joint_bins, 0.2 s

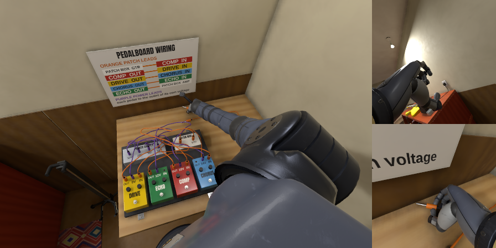R joints 22 38 -22 45 5 -32 102, 575 -578 -4, 45 11 -89, 23 -97 -1, 2, tips 18 33 106, 19 58 107, 7 44 71, -10 40 63, -21 39 56. L joints -1 65 -13 139 153 49 -97, 521 285 438, 86 0 -50, -50 0 -86, 33, tips 15 -13 110, 15 -80 110, 7 -43 74, -10 -40 66, -21 -39 60. Torso joints 865. Base. Head -46 52. Camera 102 -54 750, 43 -44 -79, -72 -69 0

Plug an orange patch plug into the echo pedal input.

128 128 128 128 128 128 128 0 128 128 128 128 128 128 128 128 126 128 128 126 128 128 127 128 128 128 128 128 128 128 90 128 128 128 128 128 128 128 128 128 128 128 128 128 128 128 128 128 128 128 128 128
